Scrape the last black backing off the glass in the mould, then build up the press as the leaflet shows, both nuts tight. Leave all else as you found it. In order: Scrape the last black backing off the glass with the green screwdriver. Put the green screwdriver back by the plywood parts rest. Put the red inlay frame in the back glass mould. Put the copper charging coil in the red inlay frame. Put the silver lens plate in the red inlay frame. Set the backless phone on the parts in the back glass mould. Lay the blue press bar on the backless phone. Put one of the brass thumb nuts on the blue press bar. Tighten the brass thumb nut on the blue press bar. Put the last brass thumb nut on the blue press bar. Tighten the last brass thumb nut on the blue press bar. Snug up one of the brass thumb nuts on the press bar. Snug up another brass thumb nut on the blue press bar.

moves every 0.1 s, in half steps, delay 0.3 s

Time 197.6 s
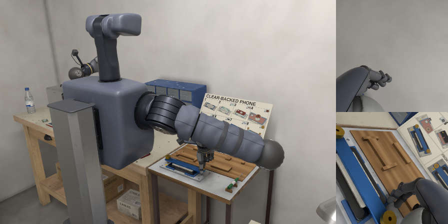C519 R531663530500600500517500599059t514510625i524584626m506584625r490540566l479540559e571601439 L424544616597483515518514403096t515512623i521394624m504394625r487393622l472396602e407632570

R502458498508504498500
R518440499514506495500
R544432504518508495500
R570438507522508495500
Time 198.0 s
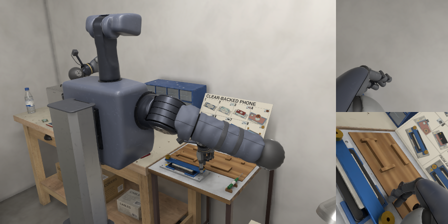C519 R531659530501600503519497598059t514510625i524584626m506584625r490540566l479539560e571600437 L425544616597483515518514402096t515512623i521394624m504394625r487393622l472396602e407632570

R586450511522508493500
R591458512522508493500
R591460512522510493500
R578466509520508495500
